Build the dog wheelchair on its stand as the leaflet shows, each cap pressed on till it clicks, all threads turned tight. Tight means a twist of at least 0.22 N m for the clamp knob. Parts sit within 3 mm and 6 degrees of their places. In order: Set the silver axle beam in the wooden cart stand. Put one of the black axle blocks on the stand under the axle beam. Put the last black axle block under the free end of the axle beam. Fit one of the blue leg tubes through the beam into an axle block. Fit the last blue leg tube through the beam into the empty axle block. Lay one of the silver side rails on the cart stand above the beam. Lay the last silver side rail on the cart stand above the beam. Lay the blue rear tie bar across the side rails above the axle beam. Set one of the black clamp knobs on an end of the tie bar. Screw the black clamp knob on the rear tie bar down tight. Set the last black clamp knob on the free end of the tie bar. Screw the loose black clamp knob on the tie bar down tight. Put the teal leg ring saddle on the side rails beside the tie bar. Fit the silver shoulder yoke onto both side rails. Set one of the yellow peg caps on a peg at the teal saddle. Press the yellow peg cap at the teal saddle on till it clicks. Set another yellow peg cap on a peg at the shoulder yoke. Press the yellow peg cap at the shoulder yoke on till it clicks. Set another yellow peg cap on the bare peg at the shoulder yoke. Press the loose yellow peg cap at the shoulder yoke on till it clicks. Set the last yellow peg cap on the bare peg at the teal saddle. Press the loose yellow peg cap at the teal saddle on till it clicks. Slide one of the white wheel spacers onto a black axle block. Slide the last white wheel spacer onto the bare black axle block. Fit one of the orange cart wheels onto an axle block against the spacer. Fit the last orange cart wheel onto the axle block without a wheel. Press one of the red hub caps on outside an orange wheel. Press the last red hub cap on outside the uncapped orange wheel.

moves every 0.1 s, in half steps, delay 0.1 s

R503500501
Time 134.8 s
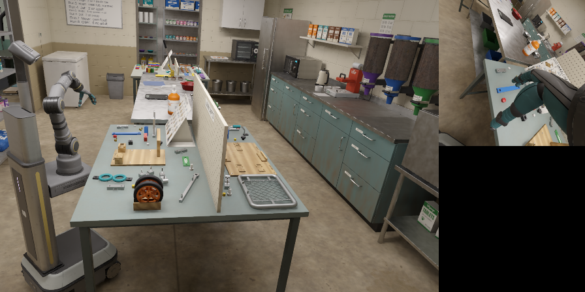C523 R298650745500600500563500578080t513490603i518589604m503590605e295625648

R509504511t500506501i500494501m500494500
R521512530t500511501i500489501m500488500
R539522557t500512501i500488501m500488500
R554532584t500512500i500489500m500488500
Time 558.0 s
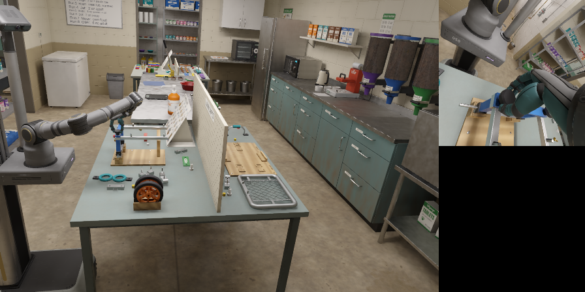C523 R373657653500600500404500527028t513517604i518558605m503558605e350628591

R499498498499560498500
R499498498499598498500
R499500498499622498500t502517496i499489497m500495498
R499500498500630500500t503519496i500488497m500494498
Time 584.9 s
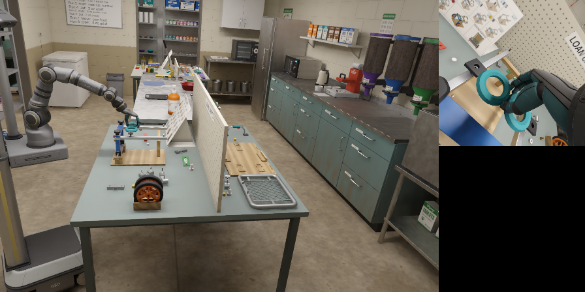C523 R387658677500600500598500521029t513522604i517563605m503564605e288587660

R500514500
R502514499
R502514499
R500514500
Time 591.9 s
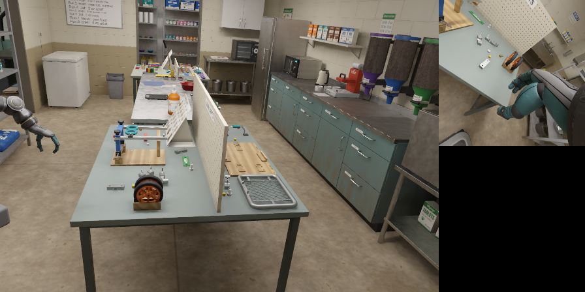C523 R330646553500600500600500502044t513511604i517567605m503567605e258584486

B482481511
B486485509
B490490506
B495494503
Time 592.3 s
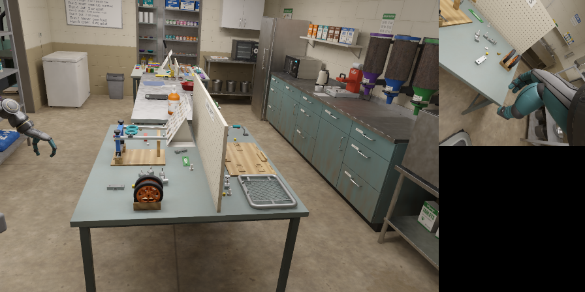C523 R331646545500600500600500505044t513511604i517567605m503567605e261584477

B498497501
B500495501
B500490503
B500483505
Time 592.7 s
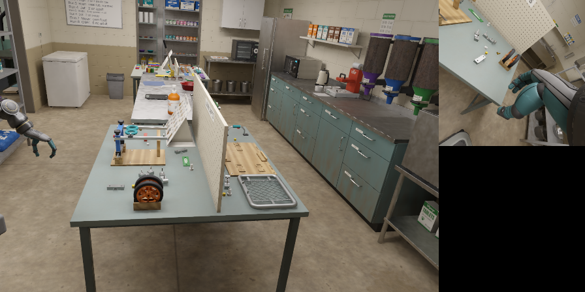C523 R332646544500600500600500505044t513511604i517567605m503567605e263584475

B500476507
B500470508
B500465510
B500460511
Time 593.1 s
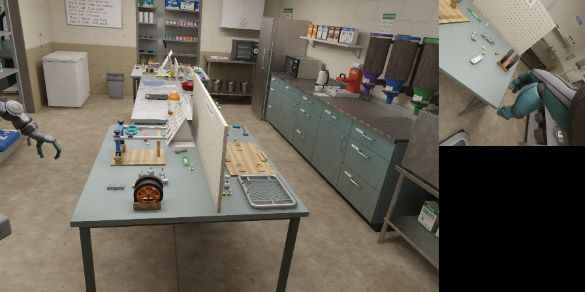C523 R339646541500600500600500507044t513511604i517567605m503567605e271584472

B500455513
B499450514
B499446516
B500442517
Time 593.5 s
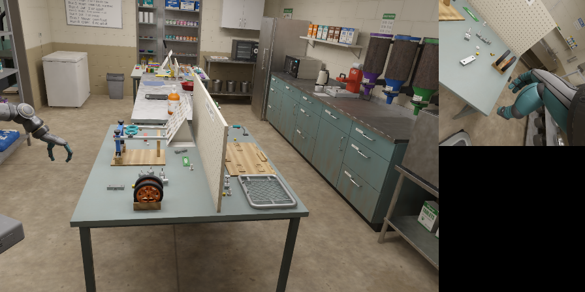C523 R355646535500600500599500511044t513511604i517567605m503567605e292584462

B501438518
B500434519
B500431520
B500429521
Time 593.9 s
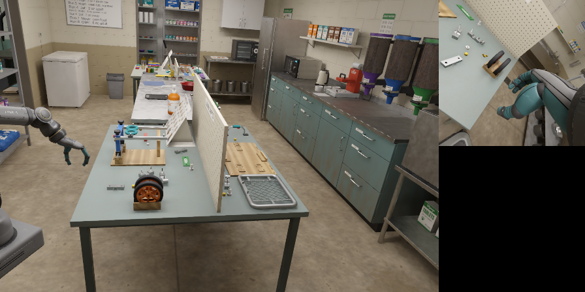C523 R372646530500600500599500516044t513511604i517567605m503567605e310584455

B501427521
B500425522
B500423522
B500423522
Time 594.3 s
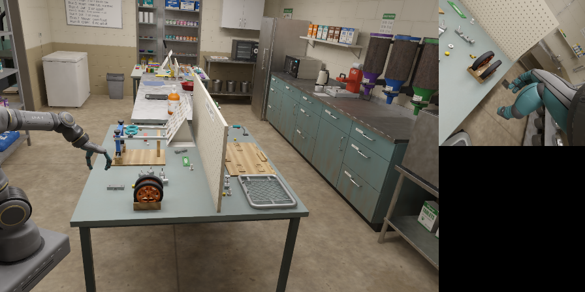C523 R399646523500600500597500523044t513511604i517567605m503567605e347584442

B501423522
B501423523
B500423522
B500425522
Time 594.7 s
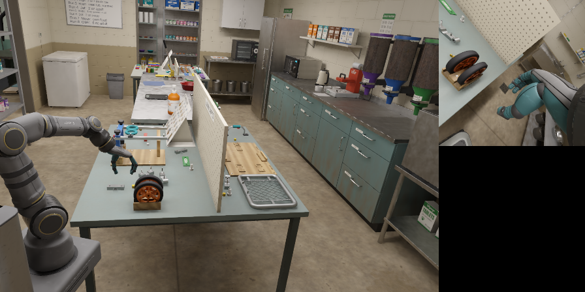C523 R425646518500600500596500529044t513511604i517567605m503567605e378584434

B500427521
B501429521
B500432520
B500435519
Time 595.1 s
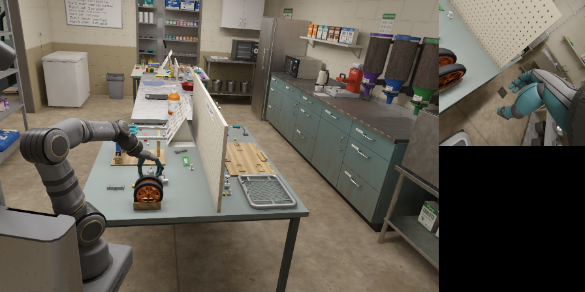C523 R449646515500600500594500535044t513511604i517567605m503567605e407584429

B500438517
B500441516
B500446516
B500451515
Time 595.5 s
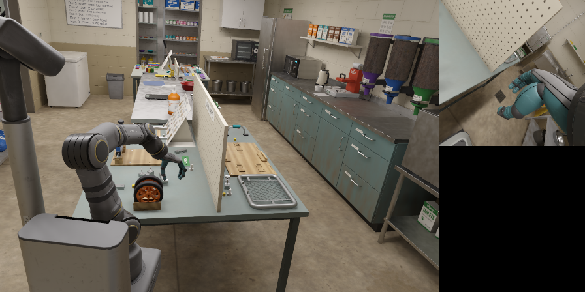C523 R470646514500600500592500540044t513511604i517567605m503567605e431584426

B500456513
B500460511
B500466510
B500472508
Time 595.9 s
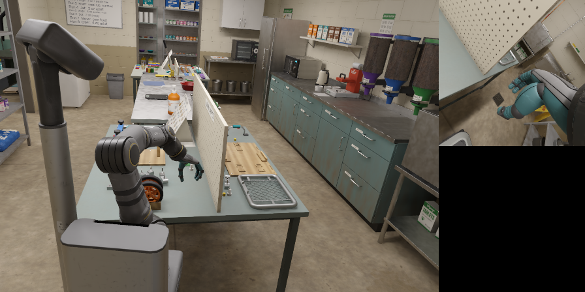C523 R485646513500600500590500543044t513511604i517567605m503567605e448584424

B500478507
B499483505
B499489503
hold
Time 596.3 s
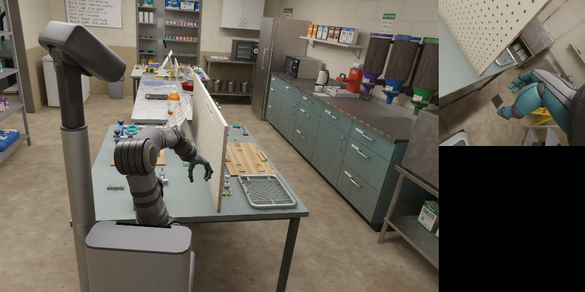C523 R492646514500600500589500545044t513511604i517567605m503567605e455584423

B500497501
B500495503
B500491505
B500487507
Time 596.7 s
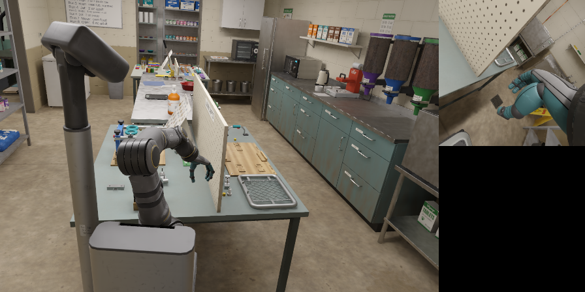C523 R493646514500600500589500545044t513511604i517567605m503567605e458584423

B499482510
B499478512
B499474514
B499470516
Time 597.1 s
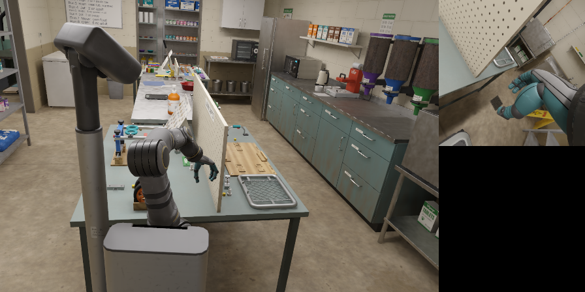C523 R498646514500600500588500548044t513511604i517567605m503567605e466584422

B499466518
B499463520
B498459522
B498456524
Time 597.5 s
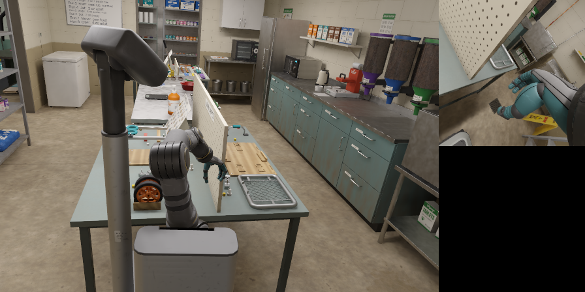C523 R507646515500600500585500553044t513511604i517567605m503567605e481584422

B499452526
B499449528
B499446530
B498443531
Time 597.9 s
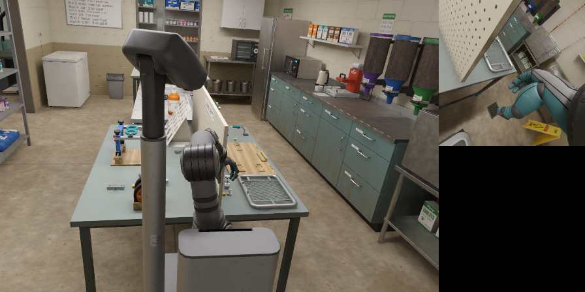C523 R518646516500600500581500558044t513511604i517567605m503567605e496584422

B498440533
B498437534
B499435535
B499433536
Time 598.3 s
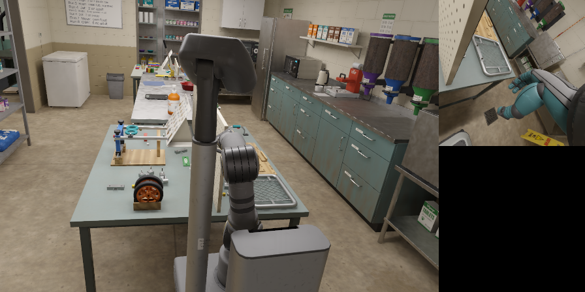C523 R536646520500600500575500567044t513511604i517567605m503567605e528584425

B499431538
B499428539
B499426540
B499425541
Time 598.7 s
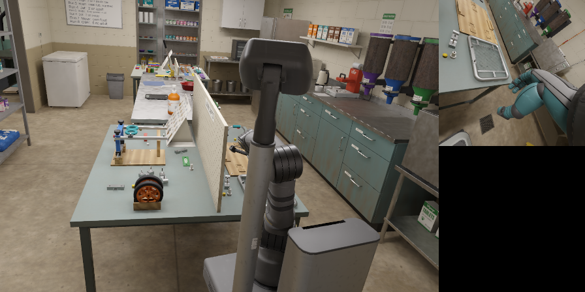C523 R553646527500600500567500574044t513511604i517567605m503567605e556584431

B498424542
B498423542
B499422542
B499422542
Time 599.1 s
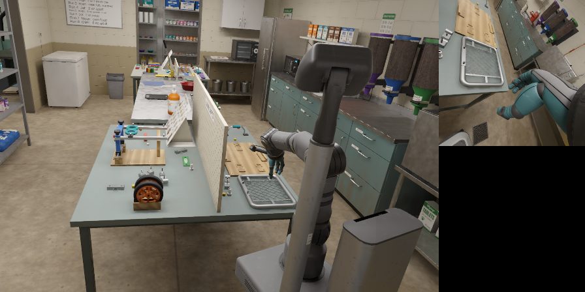C523 R570646535500600500559500581044t513511604i517567605m503567605e579584438

B499421543
B499421543
B499421543
B498421542
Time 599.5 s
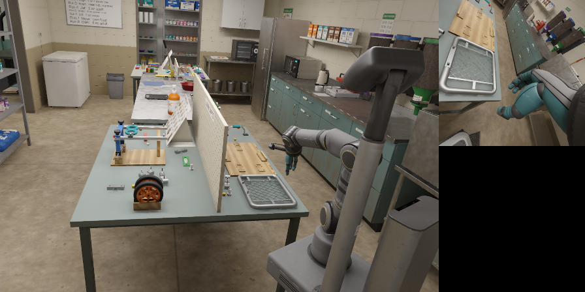C523 R589645547500600501546499589044t513511604i517567605m503567605e615584456

B498421542
B499422543
B499423543
B499424542
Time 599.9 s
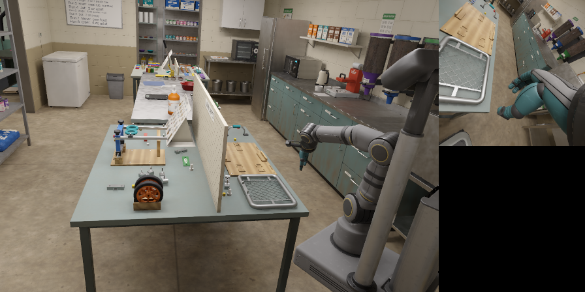C523 R605646562500600500535500594044t513511604i517567605m503567605e643584473

B499426540
B499427539
B499429539
B499431538
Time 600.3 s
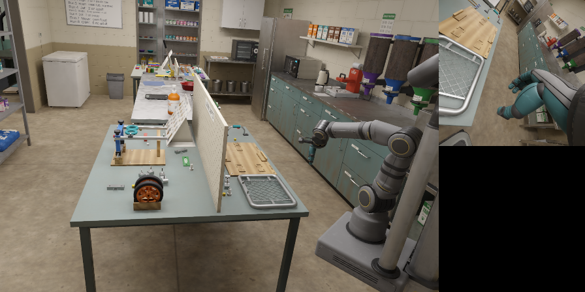C523 R619646576500600500524500597044t513511604i517567605m503567605e666584493

B499433537
B499435535
B499437534
B498440533
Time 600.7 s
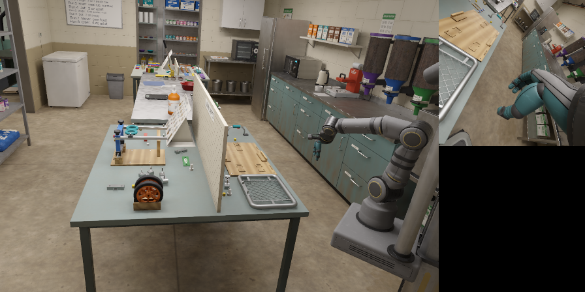C523 R628646589500600500515500599044t513511604i517567605m503567605e680584507

B497442531
B496445529
B499449528
B500454527
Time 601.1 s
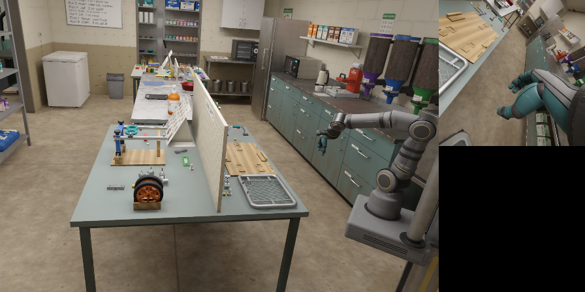C523 R636646604500600500505500600044t513511604i517567605m503567605e698583532

B499457524
B498460522
B499463520
B500467518
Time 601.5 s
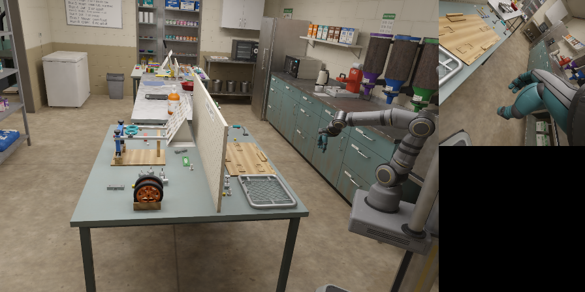C523 R642646614500600500498500600044t513511604i517567605m503567605e708584544

B500471515
B499475513
B499478512
B499482510
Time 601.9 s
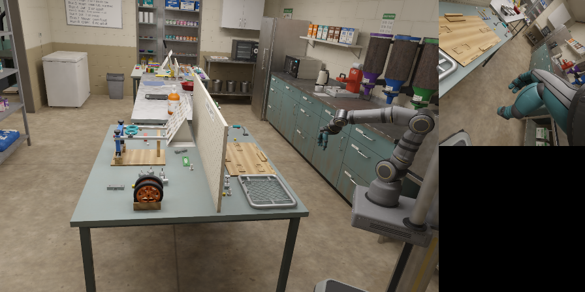C523 R644646621500600500493500600044t513511604i517567605m503567605e714584554

B499487507
B499492504
B500495503
hold
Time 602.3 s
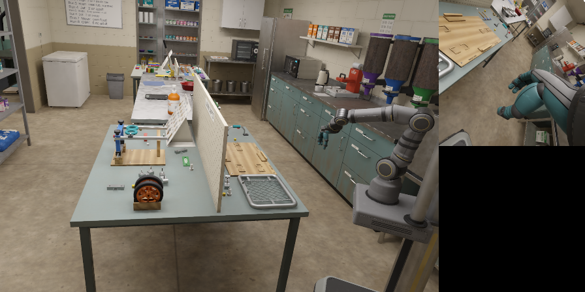C523 R645646624500600500491500600044t513511604i517567605m503567605e716584557

hold
hold
hold
hold
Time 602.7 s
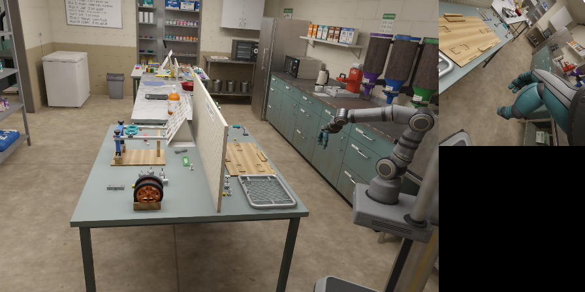C523 R645646624500600500491500600044t513511604i517567605m503567605e716584557

hold
B502497500
B505493501
B509487502
B513481503
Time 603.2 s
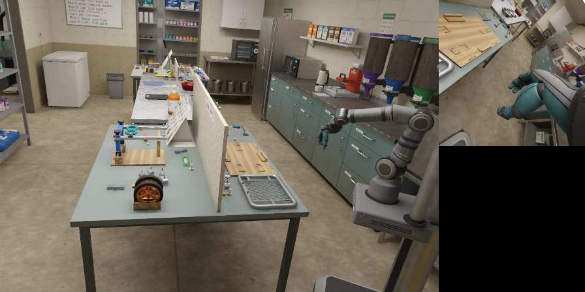C523 R645646626500600500491500600044t513511604i517567605m503567605e715584560

B516475503
B520471504
B523466505
B527461505
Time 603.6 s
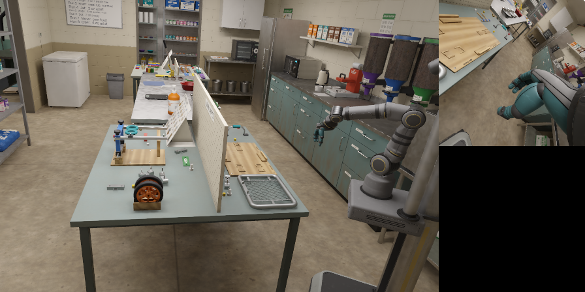C523 R642646638500600500490500600044t513511604i517567605m503567605e712584574

B529457505
B532453506
B535450507
B537446508
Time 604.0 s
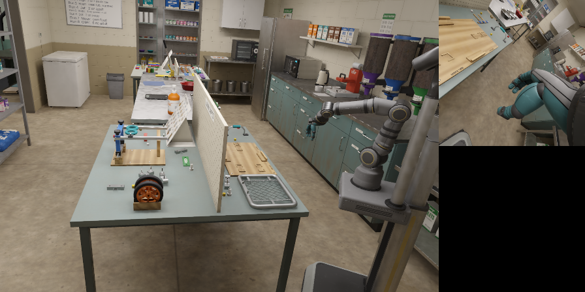C523 R637646656500600500489500599044t513511604i517567605m503567605e709584591

B539444508
B540441508
B541440508
B542438508
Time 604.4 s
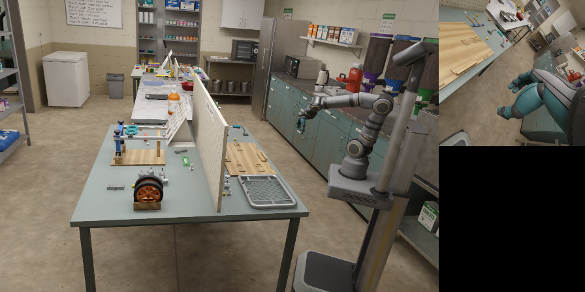C523 R628646685500600500486500599044t513511604i517567605m503567605e700584625

B543438508
B543437509
B543438509
B543438508
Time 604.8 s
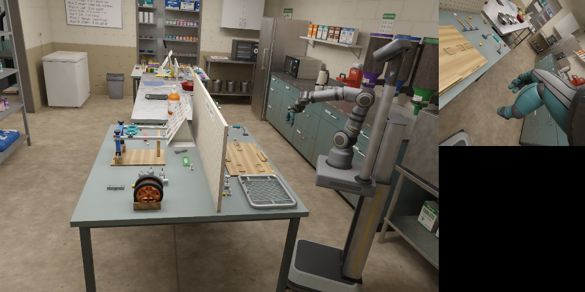C523 R618646713500600500484500599044t513511604i517567605m503567605e692584656

B542439508
B540441508
B539444508
B537446507
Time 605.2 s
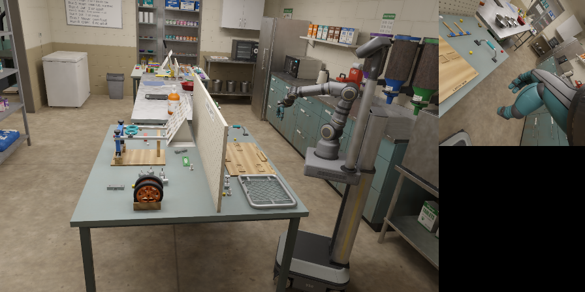C523 R609646738500600500482500598044t513511604i517567605m503567605e686584678

B535449507
B533452507
B530456506
B527460505
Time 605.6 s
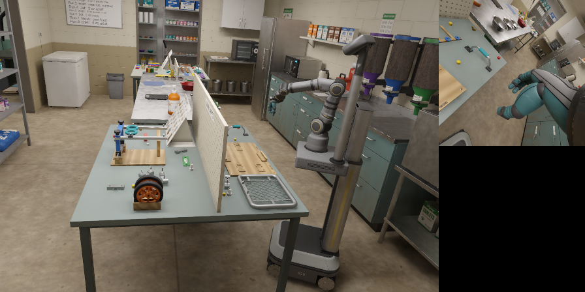C523 R600646761500600500480500598044t513511604i517567605m503567605e678584702

B524465505
B521470504
B517475503
B513480503
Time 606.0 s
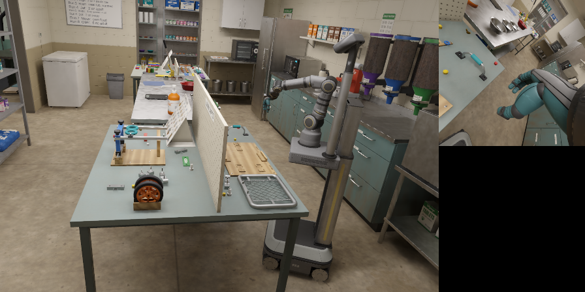C523 R594646777500600500478500598044t513511604i517567605m503567605e672584720

B509486502
B506492501
hold
hold
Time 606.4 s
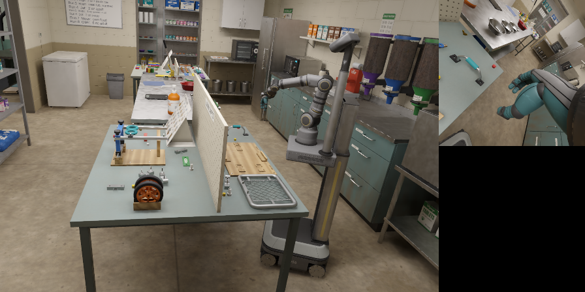C523 R591646784500600500478500597044t513511604i517567605m503567605e670584727

hold
hold
hold
R481514512t500503500i500497500m500496500
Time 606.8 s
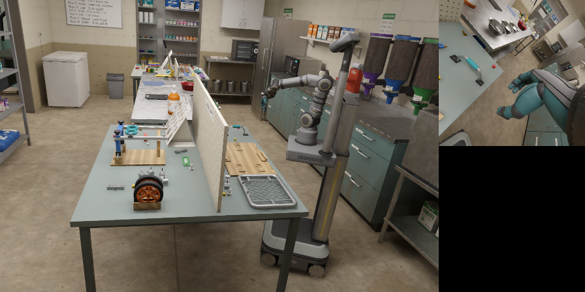C523 R591646784500600500478500597044t513511604i517567605m503567605e670584727

R460528523i500498500m500499500
R433548541t500508500i500495500m500498500
R411562552t500501500i501500500
R397574560500502500500t500504500i500497500m500497500
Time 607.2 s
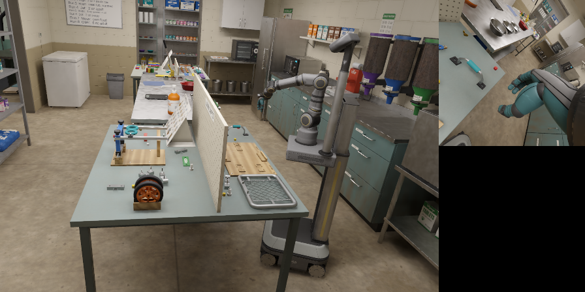C523 R584651788500600500478500597036t513516604i517564605m503565605e664582732

R388580564t500499500i500499500m500499500
R385582567i500499500
R387582566
R393578562i500501500
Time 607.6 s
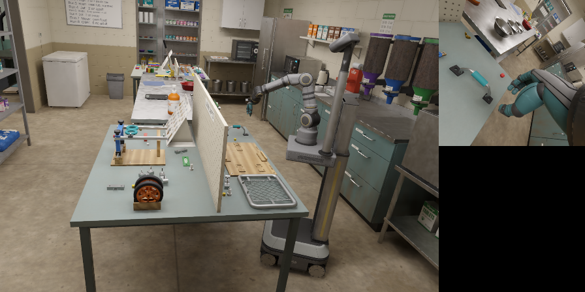C523 R564665799501600500479501598035t513516604i518563605m503564605e643587759

R406570554501502502500
R426554541
R448538530
R471520519
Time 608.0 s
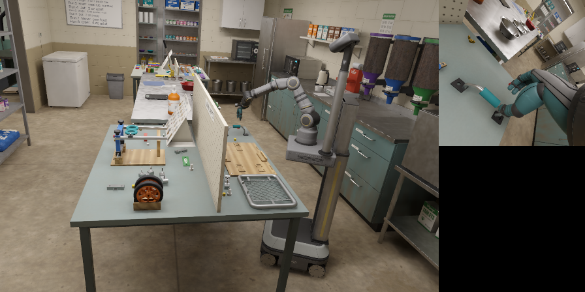C523 R551675807501600499480501598036t513515604i518564605m503564605e630597768

hold
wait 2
R500500500
hold
hold
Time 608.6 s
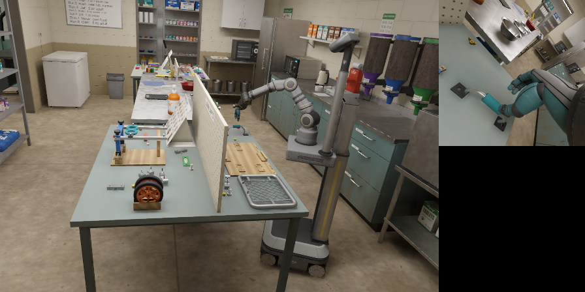C523 R549676808500600500479500598036t513515604i518564605m503564605e628598769

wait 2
R499520498
R501542497
R501556497
R499556498
R500552500
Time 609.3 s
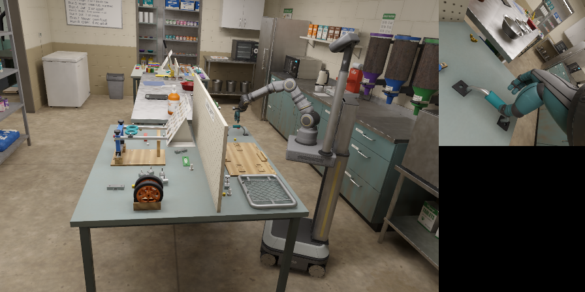C523 R549681807500600500480500598036t513515604i518564605m503564605e627600770

R500546500
R500532500
hold
hold
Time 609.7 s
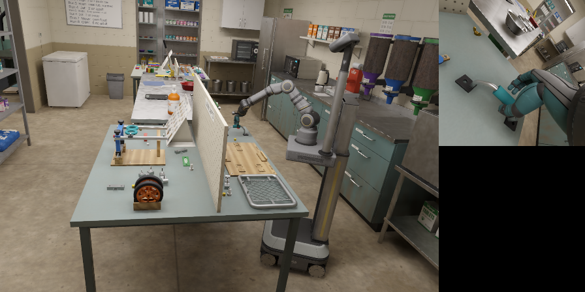C523 R549689807500600500480500598036t513515604i518564605m503564605e624603770

hold
R500500500
hold
Rt500505500i500496500m500495500
hold
Ri500496500m500495500
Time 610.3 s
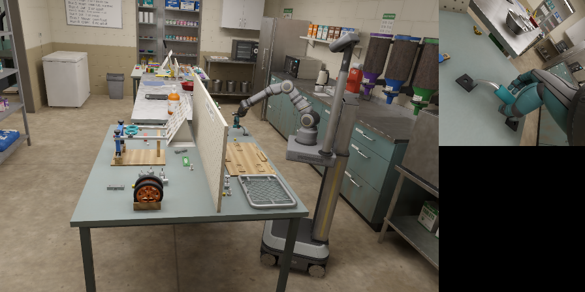C523 R549690807500600500480500598034t513516604i518563605m503563605e624603770

Rt500504500i500496500m500495500
Rt500504500i500496500m500495500
Rt500504500i500496500m500495500
Rt500504500i500496500m500495500
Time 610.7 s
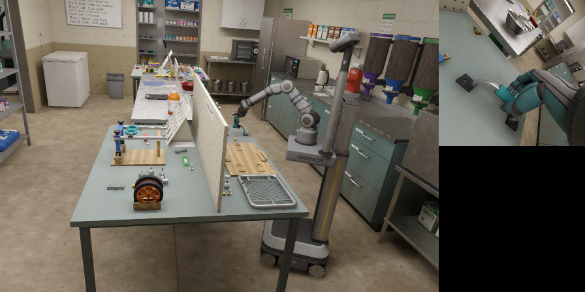C523 R549690807500600500480500598021t513522604i518557605m503555606e624603770

Rt500499500i500496500m500500499
Ri500496500m500500499
Rt500504499i500499500m500497499
Rt501510498i500498499m500495499
